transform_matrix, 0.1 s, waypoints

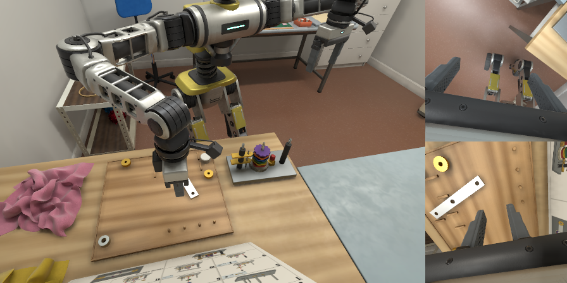R 452 -407 123, 0 0 -100, 92 -40 0, 34. L 362 178 256, 0 0 -100, 0 -100 0, 110. Base. Camera 741 -510 571, -59 40 -71, 54 84 2
right matrix: 0.400 0.916 -0.002 0.452 0.916 -0.400 0.004 -0.407 0.003 -0.003 -1.000 0.123; gripper: 0.034
left matrix: 1.000 0.001 0.000 0.362 0.001 -1.000 -0.002 0.178 0.000 0.002 -1.000 0.256; gripper: 0.110
base: 0.000 0.000 0.000

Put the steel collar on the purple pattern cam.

right matrix: 0.400 0.916 0.004 0.439 0.916 -0.400 -0.002 -0.552 -0.001 0.004 -1.000 0.084
left matrix: 1.000 0.001 0.000 0.362 0.001 -1.000 -0.001 0.178 0.000 0.001 -1.000 0.256
